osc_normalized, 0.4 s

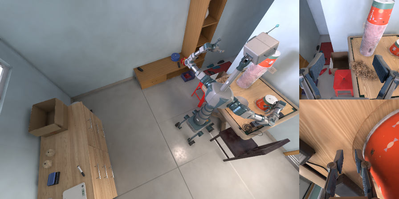R 570 -418 802, -1 -1 -100, 72 70 -1, 25. L 337 393 1348, 91 -23 -35, -25 -97 -2, 96. Base. Camera -950 -280 2314, 21 47 -86, 86 -51 -6

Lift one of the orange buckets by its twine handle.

[0.014, 0.004, -0.041, 0.000, 0.000, 0.000, 0.48, 0.000, 0.000, 0.000, 0.000, 0.000, 0.000, -1.00, 0.000, 0.000, 0.000]
